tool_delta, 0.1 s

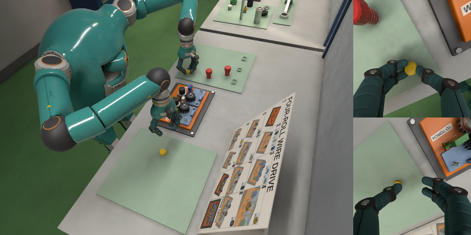R -78 701 547, 1 100 0, 81 -1 58, 36, tips 0 -27 145, 12 26 146, -12 26 146. L 8 768 957, 0 100 1, -86 0 -51, 12, tips 0 14 144, 12 -16 146, -12 -15 146. Base. Camera 786, -4 76 65, 100 6 0

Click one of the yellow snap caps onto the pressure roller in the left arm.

R476460511500500510501t500500500i500501500m500500500 L500500474500500500488t500476487i500521491m500521491 B500500500
